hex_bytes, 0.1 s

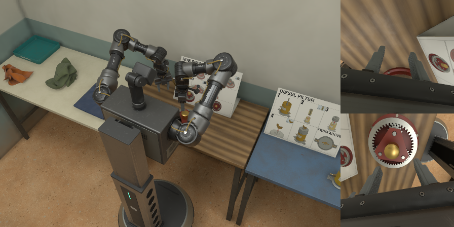R -4 1360 1268, 0 100 1, -11 1 -99, 67. L -130 1434 1484, 0 100 0, 95 0 30, 50. Base. Camera 1565, -5 75 66, 100 6 0

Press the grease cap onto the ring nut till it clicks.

7E78257AE8008008006458008008008008008008A8800800800
